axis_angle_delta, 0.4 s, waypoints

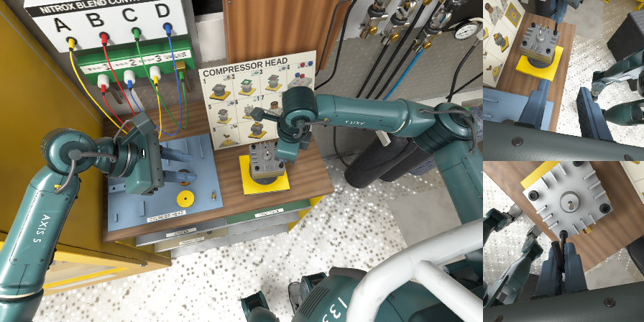R 450 -18 202, -1 -2 -100, 87 -49 0, 5. L 419 220 328, -1 -71 -71, -100 2 -1, 34. Base. Camera 190 168 807, 41 -11 -91, -26 -97 0

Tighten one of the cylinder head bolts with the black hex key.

right position: 0.1 -0.1 0.0; rotation: 0.00 -0.01 -1.00 49.8; gripper: 0.0
left position: 0.0 0.0 0.0
base: 0.0 0.0 0.0
